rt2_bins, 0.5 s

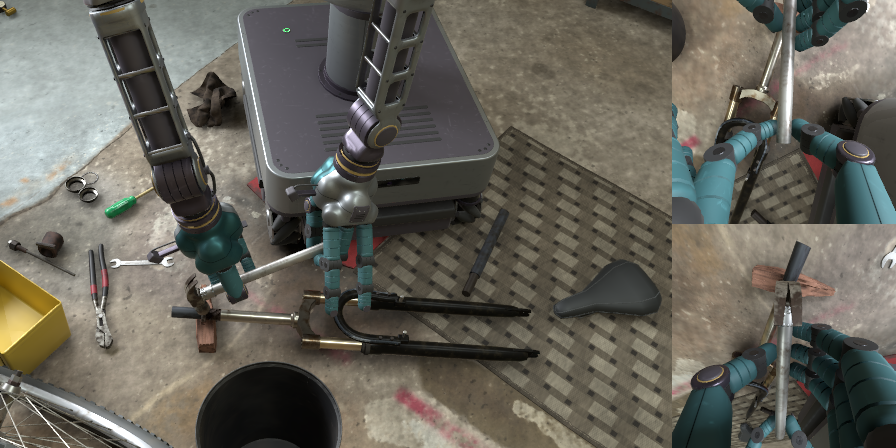R 474 -363 153, -4 24 -97, -98 -17 0, 15, tips 0 -24 231, 37 21 234, 0 20 234, -37 18 234. L 451 -184 194, 4 -25 -97, -99 -17 0, 12, tips 0 22 231, 37 -158 212, 0 -18 233, -37 -158 212. Camera 1372 -420 1402, -62 18 -76, 20 98 7

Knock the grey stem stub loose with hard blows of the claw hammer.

0 128 128 128 128 128 128 255 128 128 128 128 128 128 128 128 128 128 128 128 128 128 128 128 128 128 255 128 141 135 128 120 121 128 112 138 128 120 121
